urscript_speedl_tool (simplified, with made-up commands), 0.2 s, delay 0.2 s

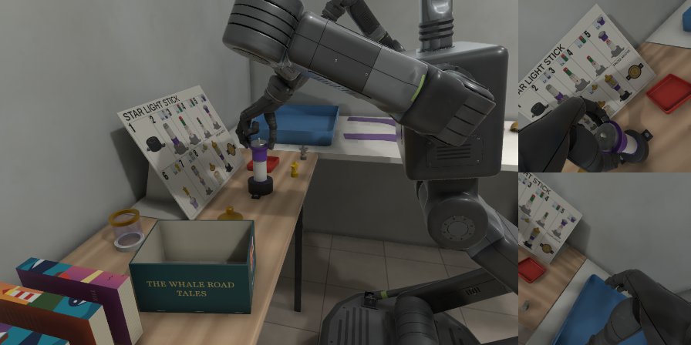R 182 82 1214, 0 100 0, -96 0 29, 96, tips 15 -12 123, 21 106 124, 4 106 125, -13 107 122, -28 104 102. L -10 273 840, 0 100 0, 91 0 -42, 51, tips 15 -12 124, 24 -78 126, 6 -78 126, -9 -40 59, -21 -40 54. Base. Camera 415, -1 39 92, 100 3 0

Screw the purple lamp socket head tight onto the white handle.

right: speedl(in_tool([0.000, 0.000, 0.000, 0.00, 0.00, 0.00]), a=5)
right: rq_move(0)
right: set_thumb([0.000, 0.000, 0.000])
right: set_index([0.000, 0.000, 0.000])
right: set_middle([0.000, 0.000, 0.000])
right: set_ring([0.000, 0.000, 0.000])
right: set_little([0.000, 0.000, 0.000])
left: speedl(in_tool([0.001, 0.000, 0.000, 0.02, 0.03, 1.55]), a=5)
left: rq_move(160)
left: set_thumb([0.000, 0.000, 0.000])
left: set_index([0.000, 0.000, 0.000])
left: set_middle([0.000, 0.000, 0.000])
left: set_ring([-0.005, -0.004, -0.008])
left: set_little([-0.002, -0.005, -0.008])
set_base([0.000, 0.000, 0.00])
